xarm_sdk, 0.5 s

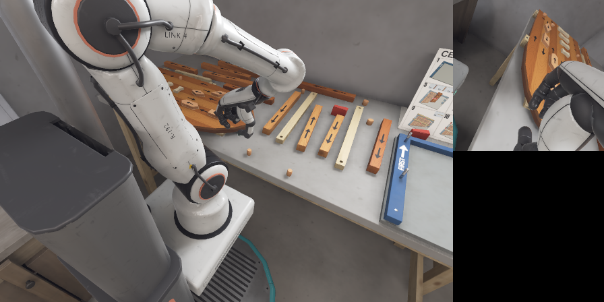R 328 62 923, 4 2 -100, 13 99 3, 19, tips 24 38 155, 24 95 156, 9 62 105, -14 57 94, -30 56 84. Base. Camera -196 -256 1409, 60 41 -69, 55 -83 -1
arm.set_servo_cartesian([328.2, 61.9, 923.1, 178.5, 1.9, 172.5])
arm.set_gripper_position(121)
arm.move_thumb(24.2, 37.9, 154.8)
arm.move_index(24.3, 95.5, 156.2)
arm.move_middle(9.0, 61.8, 105.3)
arm.move_ring(-14.1, 56.8, 94.1)
arm.move_little(-30.2, 55.8, 84.4)
base.move(0.0, 0.0, 0.0)

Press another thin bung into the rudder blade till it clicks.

arm.set_servo_cartesian([319.1, -16.0, 900.4, 180.3, 0.4, 179.5])
arm.move_thumb(24.2, 38.0, 154.8)
arm.move_index(24.3, 95.4, 156.1)
arm.move_middle(9.0, 61.8, 105.5)
arm.move_ring(-14.2, 56.7, 94.0)
arm.move_little(-30.6, 55.8, 83.8)
base.move(0.1, 0.0, 0.0)
